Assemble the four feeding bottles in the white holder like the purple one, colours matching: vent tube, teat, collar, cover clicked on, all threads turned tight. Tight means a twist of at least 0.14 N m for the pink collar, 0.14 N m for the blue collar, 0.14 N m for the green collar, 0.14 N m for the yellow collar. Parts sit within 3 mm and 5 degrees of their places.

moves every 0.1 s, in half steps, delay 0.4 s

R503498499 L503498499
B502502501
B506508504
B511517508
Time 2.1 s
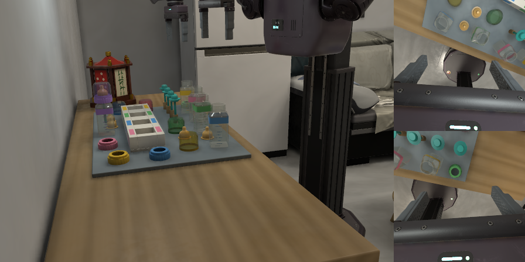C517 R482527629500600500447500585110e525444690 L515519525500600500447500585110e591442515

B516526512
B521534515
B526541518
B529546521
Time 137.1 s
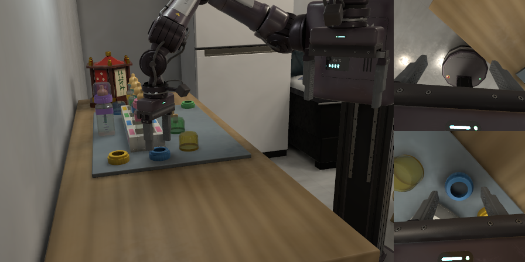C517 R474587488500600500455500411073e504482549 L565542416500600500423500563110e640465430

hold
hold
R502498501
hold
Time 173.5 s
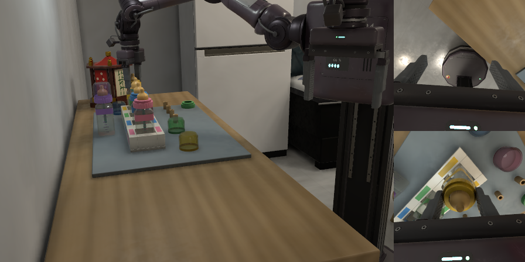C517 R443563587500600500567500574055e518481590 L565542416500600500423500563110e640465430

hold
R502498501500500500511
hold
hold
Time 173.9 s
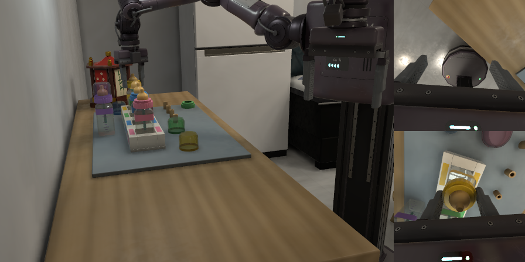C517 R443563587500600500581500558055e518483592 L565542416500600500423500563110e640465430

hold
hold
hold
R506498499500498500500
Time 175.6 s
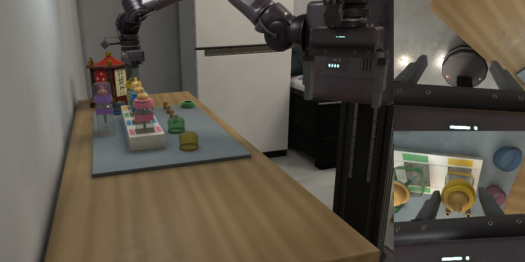C517 R443563587500600500441500580066e520471582 L565542416500600500423500563110e640465430

R503498499499396502500
R503498499499396502500
R502496501502398501500e495490465
R503498502502396501500
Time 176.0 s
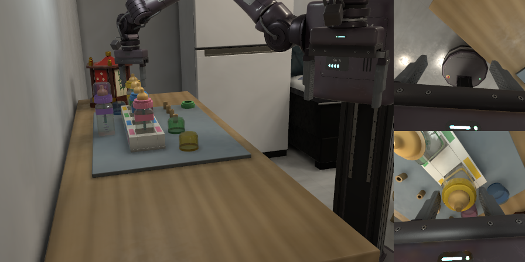C517 R443563587500600500401500513066e521468576 L565542416500600500423500563110e640465430

R503498499499396502500
R503498499497396501500
R503496499500396500500
R502496501502396501500
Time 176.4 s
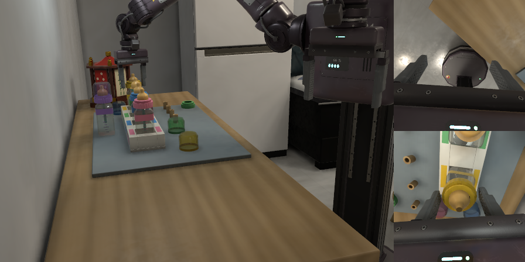C517 R443563587500600501421501439066e521465570 L565542416500600500423500563110e640465430

R502498501499396502500
R504498501500396500500
R504498501500398500500e482510469
R503498499500398500500
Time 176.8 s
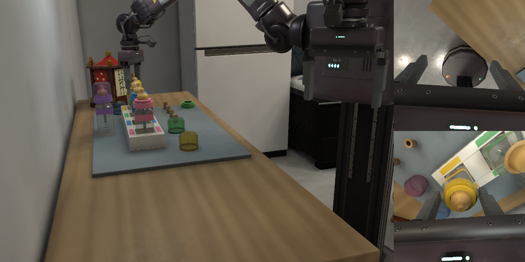C517 R443563587500600500489500401066e519464564 L565542416500600500423500563110e640465430

R502498501499396502500
R502498501499396502500
R503496499500396500500
R503496499500396500500
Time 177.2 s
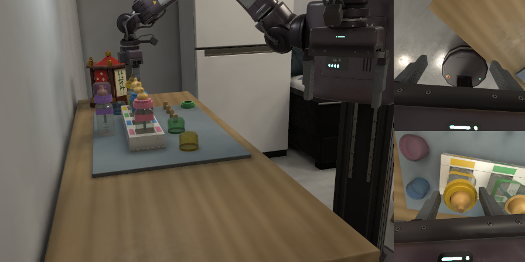C517 R443563587500600501563500423066e517466558 L565542416500600500423500563110e640465430

R503498499500396500500
R502498501500396500500
R502498501500396500500
R504498501500396500500
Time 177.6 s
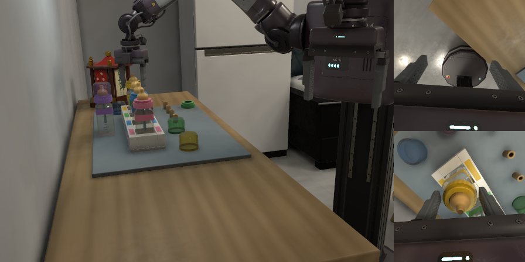C517 R443563587500600500600500502066e513469553 L565542416500600500423500563110e640465430

R504498501500398500500
R503498499500432500500
R503498499500474500500
hold
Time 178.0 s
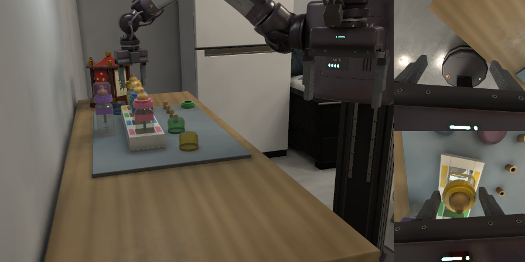C517 R442563587500600500575500566066e510473549 L565542416500600500423500563110e640465430

hold
R503498502500502500485
hold
R503498499
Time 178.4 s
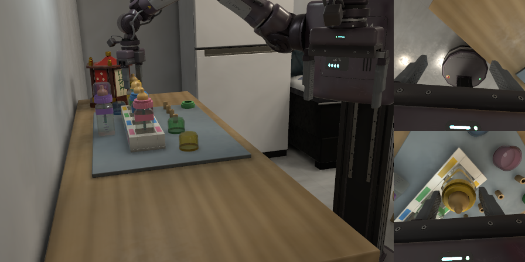C517 R443563586500600500543500590066e508475548 L565542416500600500423500563110e640465430

hold
hold
hold
R504498501500502500500
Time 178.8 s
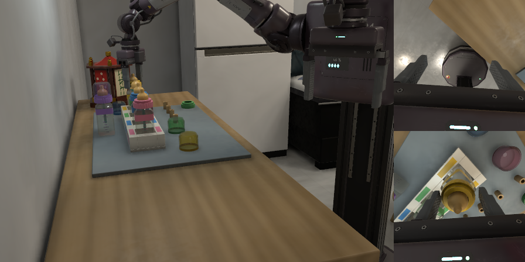C517 R443563587500600500543500590060e508475548 L565542416500600500423500563110e640465430

R504498501500536500493
R503498499500580500504
R503498499500602500500e511486519
R503498499499606502500
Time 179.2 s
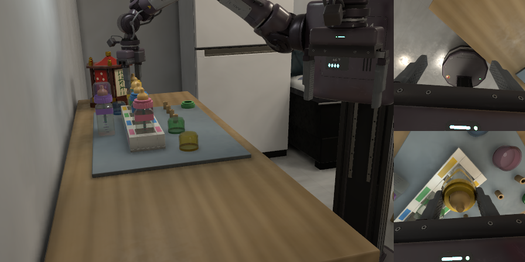C517 R443563587500600500544500590056e508475548 L565542416500600500423500563110e640465430

R502498501499606502500
R502498501499606502500
R502498501499606502500
R502498501499606502500
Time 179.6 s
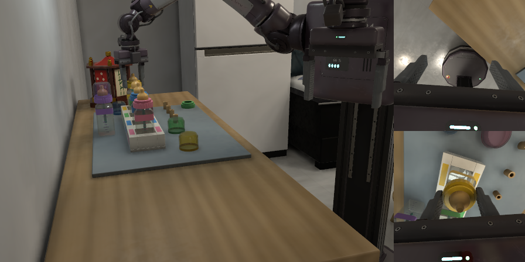C517 R443563587500600500595500531055e512471551 L565542416500600500423500563110e640465430

R502498501502606501500
R502498501502606501500
R502498501501606503500
R502498501501606503500
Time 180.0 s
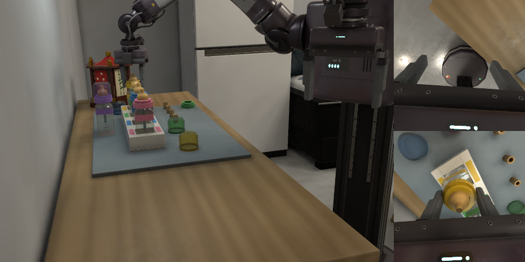C517 R443564587501600500588499452055e515467557 L565542416500600500423500563110e640465430

R502498501502606501500
R502498501502606501500
R501498503502606501500e503500517
R502498504502606501500
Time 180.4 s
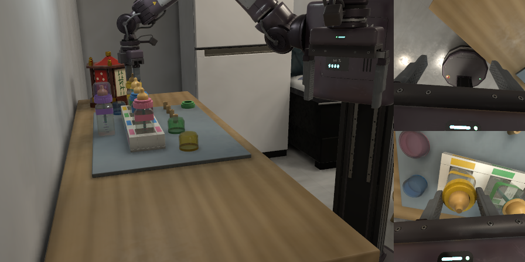C517 R443564586500600499535499406055e518465562 L565542416500600500423500563110e640465430

R502498501502606501500
R502498501501608498500
R503498502501608498500
R504498501500606500500
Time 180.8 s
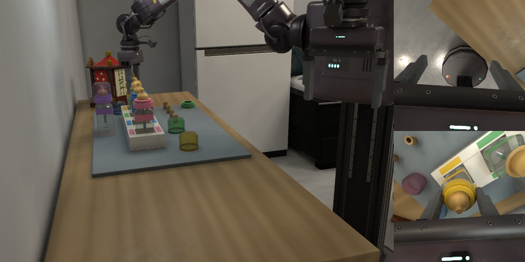C517 R443564586500600499448499415055e520465568 L565542416500600500423500563110e640465430

R504498501500606500500
R504498501501606498500
R504498501501606498500e492516516
R503498499501606498500
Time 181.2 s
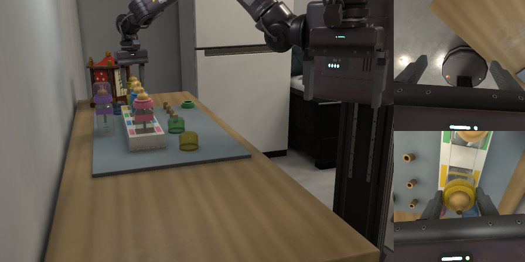C517 R443564586499600499402499480055e521466574 L565542416500600500423500563110e640465430

R503498499500606500500
R504498501500606500500
R504498501498606499500
R502498501498606499500e489526517
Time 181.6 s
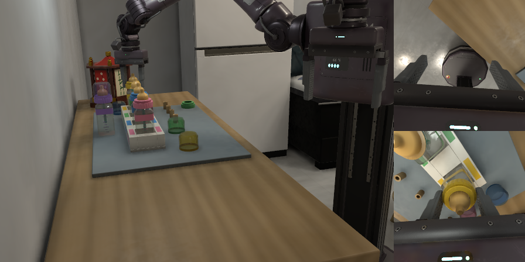C517 R443564587500600500418500558055e520470580 L565542416500600500423500563110e640465430

R503498499500606500500
R503498499500604500500
R503498499500590500500
R503498499499570502500
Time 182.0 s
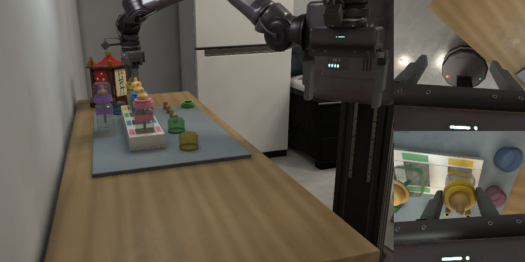C517 R443564587500600500486500599055e519475585 L565542416500600500423500563110e640465430

R502498501499552502500
R502498501499540502500e494508501
R503498499499528502500
R503498499499518502500
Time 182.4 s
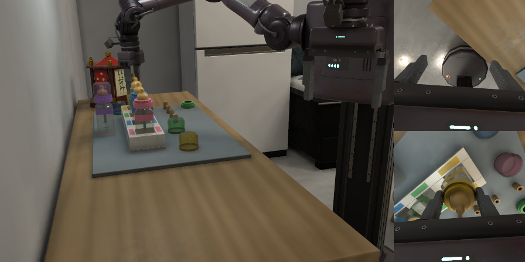C517 R443564587500600500546500589055e518480589 L565542416500600500423500563110e640465430

R503498499500510500500
R502498501500506500500
hold
R504498501
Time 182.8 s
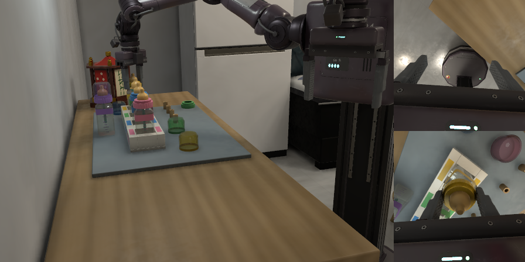C517 R443564587500600500561500580056e518481590 L565542416500600500423500563110e640465430

hold
R504498501500502500511
hold
hold
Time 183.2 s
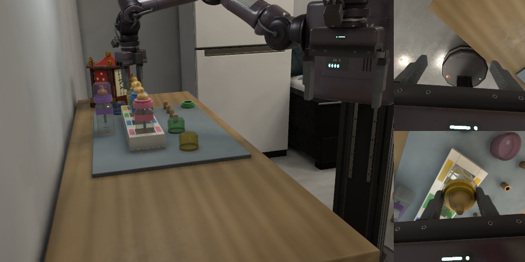C517 R443564587500600500562500578055e518481590 L565542416500600500423500563110e640465430

hold
R503498499499498502500
R503498499499472502500
R503498502500440500500
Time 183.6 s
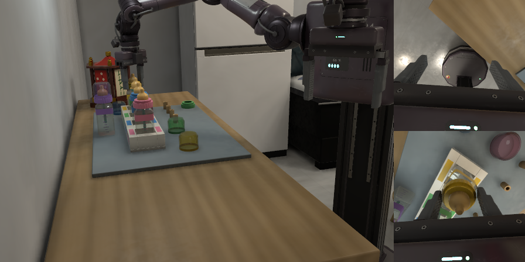C517 R443564587500600500563500578066e518481590 L565542416500600500423500563110e640465430

R504496501500450500500
R503498499502480501500
hold
R504498501500500500500
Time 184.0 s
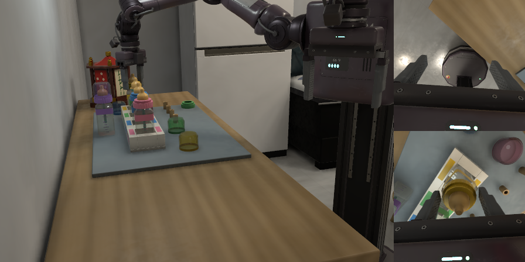C517 R443564587500600500544500590066e518480590 L565542416500600500423500563110e640465430

hold
R503496499500500500484
hold
hold
hold
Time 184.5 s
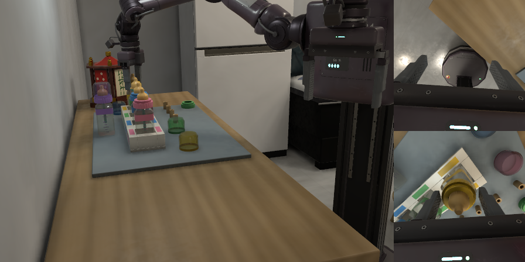C517 R443564587500600500535500594066e518479589 L565542416500600500423500563110e640465430

R503498502500502500492
R503498502500518500500
R504498501500536500500
R504498501500538500500
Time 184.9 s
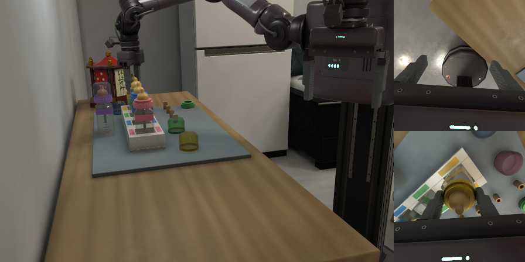C517 R443564586500600500535500594055e518479589 L565542416500600500423500563110e640465430

R503498502499528502500
R503498502500516500500
R504498501500510500500
hold
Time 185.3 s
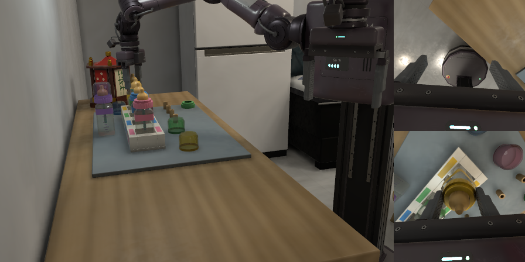C517 R443564586500600500551500586056e518481590 L565542416500600500423500563110e640465430

hold
hold
R503498502500502500518
hold
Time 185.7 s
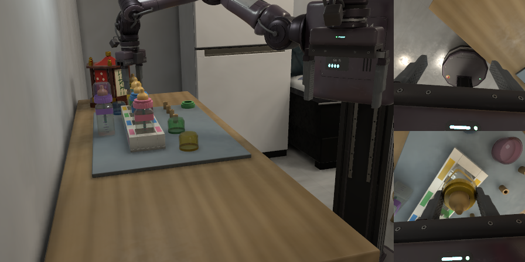C517 R443564586500600500556500583055e518481590 L565542416500600500423500563110e640465430

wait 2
R503498499
hold
R504496498
R503474499
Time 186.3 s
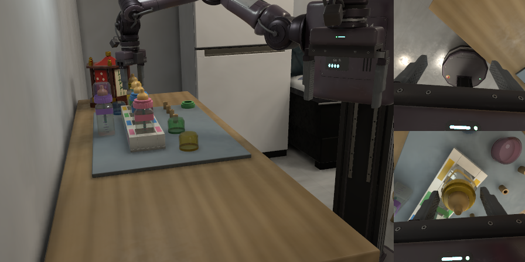C517 R443564587500600500557500582073e518481590 L565542416500600500423500563110e640465430

R504444501e506472477
R511428505499492502500e514454468
R518428512500478500500e521450468
R532448524500454500500e529458486
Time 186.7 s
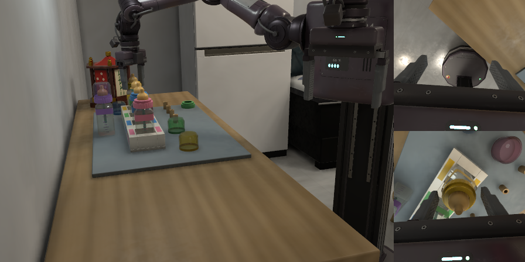C517 R442562587500600500557500582073e518480590 L565542416500600500423500563110e640465430

R545472537500432500500e539470510
R554494548500418500500
R559510552500410500500
R560526550500408500500e547492534
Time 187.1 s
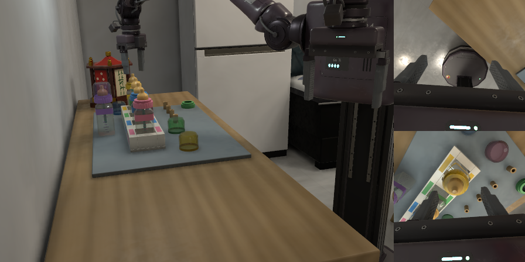C517 R446548589500600500540500592073e524470585 L565542415500600500423500563110e640465430

R561536548502408501500e544504542
R560546550502406501500e542512545
R560554550500406500500
R560558550500406500500
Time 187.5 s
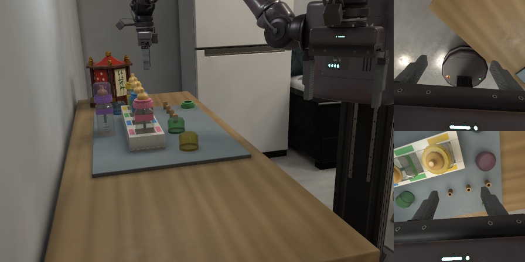C517 R458550600500600499475501597073e535466592 L565542416500600500423500563110e640465430

R560560550500406500500
R560558550502406501500
R560558550502406501500
R557554548500412500500
